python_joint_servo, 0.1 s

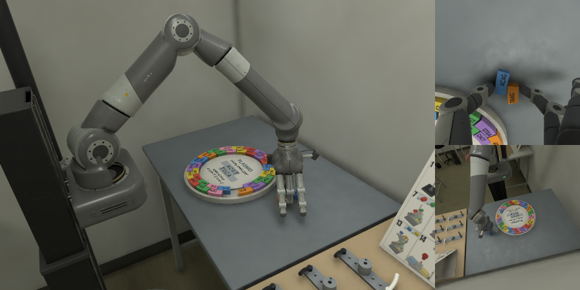R joints -7 47 -30 99 16 50 70, 605 -154 29, -1 -3 -100, -49 -87 3, 52, tips 0 -39 176, 30 124 157, 0 36 178, -30 125 157. Torso joints 792. Base. Camera 25 -889 720, 37 80 -47, 88 -46 -9
arm.servo_j([-0.126, 0.813, -0.517, 1.723, 0.279, 0.874, 1.217])
arm.gripper.move(0.052)
arm.move_thumb(0.000, -0.039, 0.176)
arm.move_index(0.030, 0.124, 0.157)
arm.move_middle(0.000, 0.036, 0.178)
arm.move_ring(-0.030, 0.125, 0.157)
torso.move(0.792)
base.move(0.000, 0.000, 0.000)

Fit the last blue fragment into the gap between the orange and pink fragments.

arm.servo_j([-0.126, 0.812, -0.517, 1.723, 0.280, 0.874, 1.218])
arm.gripper.move(0.043)
arm.move_thumb(0.000, -0.034, 0.176)
arm.move_index(0.030, 0.125, 0.157)
arm.move_middle(0.000, 0.031, 0.178)
